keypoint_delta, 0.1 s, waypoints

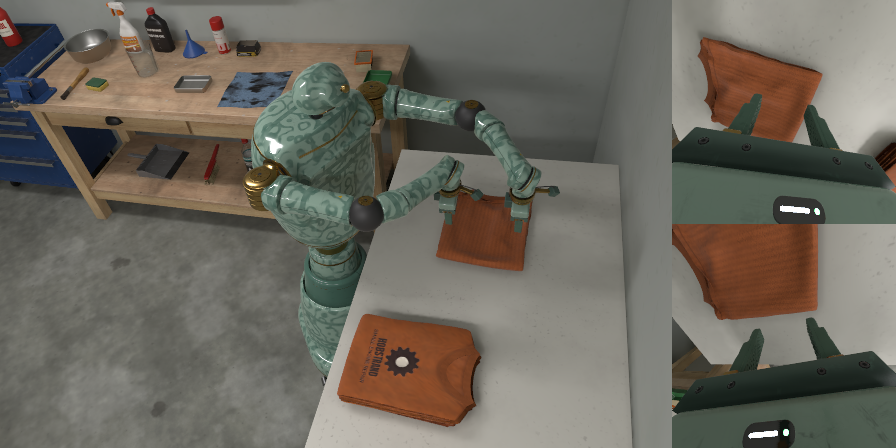R 172 1295 1270, 6 98 20, -27 21 -94, 60. L 367 1295 1211, 6 98 20, -29 21 -93, 60. Base. Camera 1486, -10 71 70, 99 14 0

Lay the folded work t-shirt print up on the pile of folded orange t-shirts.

R500501499501498503501500503 L500501501 B513473500
